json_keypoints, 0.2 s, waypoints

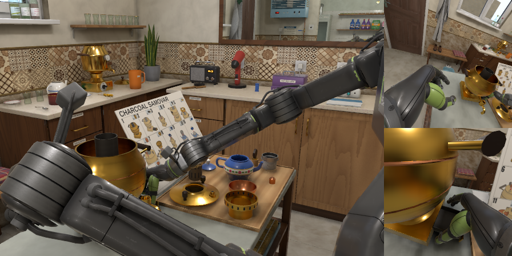R 678 -92 792, 25 46 -85, 95 -31 11, 92, tips 15 -7 125, 24 100 125, 6 101 126, -10 40 63, -22 39 56. L 590 296 1038, 7 -81 -58, -100 -9 0, 20, tips 15 -22 124, 15 -71 125, 6 -43 74, -10 -40 66, -21 -39 59. Base. Camera 250 688 1279, 30 -91 -28, -95 -32 0
{"right": {"points": [648.3, -147.5, 894.2, 625.0, -74.8, 786.0, 731.1, -109.3, 798.1], "thumb": [14.6, -6.8, 124.6], "index": [24.0, 100.4, 125.3], "middle": [6.1, 100.6, 125.7], "ring": [-10.2, 40.2, 63.0], "little": [-21.6, 39.3, 56.4]}, "left": {"points": [581.3, 393.3, 1107.0, 570.0, 293.8, 1037.8, 609.8, 297.3, 1037.8], "thumb": [14.6, -22.2, 124.4], "index": [15.0, -71.0, 125.2], "middle": [6.3, -43.4, 73.9], "ring": [-9.6, -39.8, 65.7], "little": [-21.2, -39.1, 59.3]}, "base": [0.0, 0.0, 0.000]}

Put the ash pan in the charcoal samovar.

{"right": {"points": [648.7, -148.1, 897.0, 624.5, -75.6, 788.7, 730.8, -110.1, 800.2], "thumb": [14.6, -6.4, 124.7], "index": [23.9, 100.3, 125.4], "middle": [6.1, 100.3, 125.8], "ring": [-10.3, 40.3, 64.0], "little": [-21.9, 40.0, 57.6]}, "left": {"points": [581.3, 393.7, 1107.2, 570.1, 294.3, 1038.0, 609.8, 297.8, 1038.0], "thumb": [14.7, -22.4, 123.9], "index": [14.7, -71.2, 125.2], "middle": [6.1, -43.3, 73.1], "ring": [-9.7, -39.8, 65.7], "little": [-20.9, -39.1, 58.5]}}
